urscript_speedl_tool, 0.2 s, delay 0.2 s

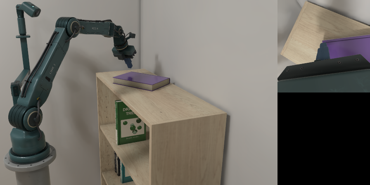R -47 317 1506, 28 84 46, 86 0 -51, 0. Camera 1438, 0 30 96, 100 0 0

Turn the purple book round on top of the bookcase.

speedl(in_tool([0.039, 0.022, 0.036, -0.03, 0.02, 0.04]), a=5)
rq_move(255)
